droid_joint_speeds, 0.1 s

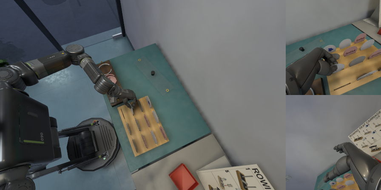R joints 22 59 28 111 -87 61 -109, 462 -370 427, 41 90 -13, 91 -41 0, 96, tips 15 -12 123, 21 106 124, 4 106 125, -13 107 122, -28 104 102. L joints 69 31 -73 109 43 -71 86, 489 -4 100, -6 -42 -91, -100 -2 8, 0, tips 15 -40 124, 24 -52 126, 6 -52 125, -10 -40 63, -21 -39 57. Torso joints 272. Base. Camera 472 -249 840, 13 36 -92, 93 -37 -1

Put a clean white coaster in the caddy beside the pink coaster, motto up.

[0.00, 0.00, -0.01, 0.01, -0.01, 0.00, 0.01, 0.00, 0.000, 0.000, 0.000, 0.000, 0.000, 0.000, 0.000, 0.000, 0.000, 0.000, 0.000, 0.000, 0.000, 0.000, 0.000, 0.19, 0.30, 0.28, -0.06, 0.86, -0.18, -0.38, 1.00, 0.000, 0.000, 0.000, 0.000, 0.000, 0.000, 0.000, 0.000, 0.000, 0.000, 0.000, 0.000, 0.000, 0.000, 0.000, 0.000, 0.000, 0.000, 0.00]
